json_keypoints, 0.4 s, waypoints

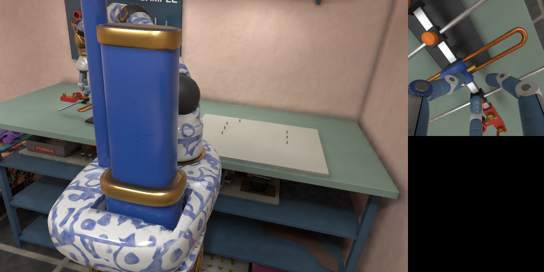R 400 503 132, -1 -1 -100, -43 90 0, 35, tips 0 -27 147, 21 12 147, -21 12 146. Base. Camera -657 -234 500, 89 20 -41, 24 -97 6
{"arm": {"points": [401.6, 503.9, 252.3, 411.9, 478.0, 132.4, 388.4, 527.2, 132.2], "thumb": [0.0, -26.7, 146.9], "index": [21.2, 12.1, 146.6], "middle": [-21.5, 12.5, 146.4]}, "base": [0.0, 0.0, 0.000]}

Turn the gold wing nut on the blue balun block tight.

{"arm": {"points": [408.8, 475.8, 262.0, 433.1, 469.2, 141.7, 381.3, 481.0, 142.3], "thumb": [0.0, -24.6, 146.2], "index": [21.0, 12.9, 146.2], "middle": [-22.1, 12.9, 146.7]}}
